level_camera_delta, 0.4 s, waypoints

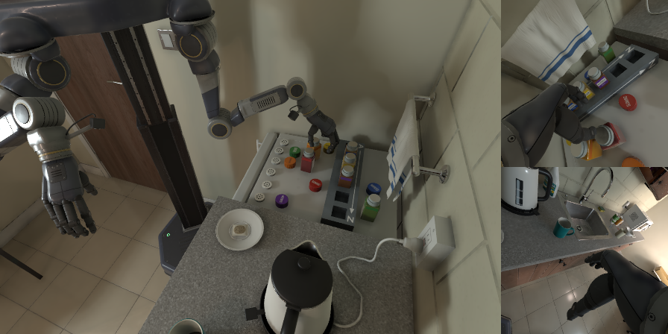R -414 489 371, 0 100 0, 32 0 -95, 96, tips 15 -12 123, 21 106 124, 4 106 125, -13 107 122, -28 104 102. L 218 658 747, 0 100 0, -89 0 45, 49, tips 15 -15 124, 24 -79 125, 6 -78 125, -10 -40 66, -21 -40 59. Base. Camera 791, -5 71 71, 100 7 0

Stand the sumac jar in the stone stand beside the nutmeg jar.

R500500500500500500500 L469504513500574500499t500500500i499500500m500500500r500500500l500501501 B500500500
